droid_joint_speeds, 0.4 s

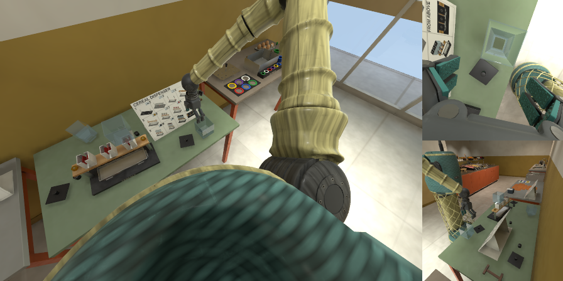R joints 124 41 26 113 -77 -45 -39, 665 -299 983, 0 -1 -100, -100 -4 0, 112. Torso joints 802. Base. Head -34 57. Camera 108 -40 1637, 45 -30 -84, -56 -83 0

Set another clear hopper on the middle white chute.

[-0.11, 0.11, -0.12, -0.04, -0.19, 0.14, -0.05, 0.00, 0.002, 0.000, 0.000, 0.000, 0.00, 0.00]
